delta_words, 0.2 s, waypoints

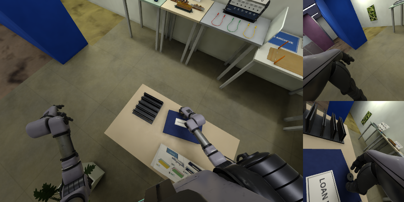R 281 923 228, 1 100 1, -37 0 93, 38, tips 15 21 124, 23 74 125, 5 73 125, -11 40 66, -27 38 59. L -555 654 168, 0 99 15, 70 11 -71, 96, tips 15 12 123, 26 -105 124, 5 -106 125, -16 -106 122, -40 -102 103. Base. Camera 1766, 0 93 36, 100 0 0

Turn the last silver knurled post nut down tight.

R away 1 ccw 21 tipleft 1 close 1t500501500i500500500m500500500r500500500l500500500 L right 0t500500500i500500500m500500500 B500500500
